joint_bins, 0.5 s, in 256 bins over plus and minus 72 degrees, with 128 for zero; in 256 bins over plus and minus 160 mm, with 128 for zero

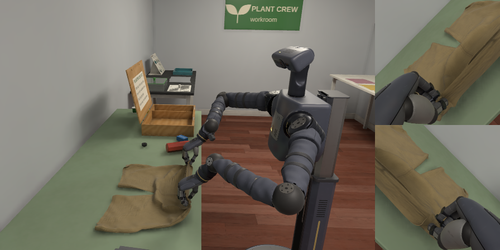R joints 80 44 -99 119 38 -67 78, 506 -111 889, 1 1 -100, 98 18 1, 0, tips 26 49 120, 20 62 127, 4 48 122, -12 49 122, -27 51 110. L joints 49 62 -63 119 43 -62 47, 510 231 888, 1 -1 -100, -97 22 -1, 0, tips 28 -48 121, 19 -60 127, 4 -51 124, -13 -48 121, -28 -50 109. Torso joints 693. Base. Camera 494 1288 1588, 2 -94 -33, -100 -3 2

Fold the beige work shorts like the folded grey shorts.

126 129 124 134 127 125 133 0 128 128 128 128 128 128 128 128 128 128 128 128 128 128 128 123 132 126 134 126 127 132 0 128 128 128 128 128 128 128 128 128 128 128 128 128 128 128 128 128 128 128
